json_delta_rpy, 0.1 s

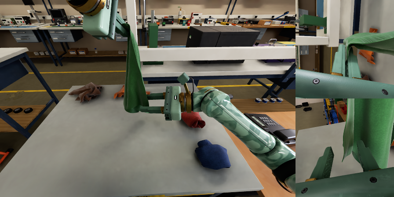R 496 -11 1001, 27 94 -23, 96 -23 16, 45. L 583 45 1210, 75 -35 -57, -54 17 -82, 2. Base. Head -3 40. Camera 200 -4 1272, 76 -4 -64, -5 -100 0

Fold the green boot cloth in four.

{"right": {"position": {"x": 0.0, "y": 0.9, "z": 0.0}, "grip": 0.04}, "left": {"grip": 0.00}}
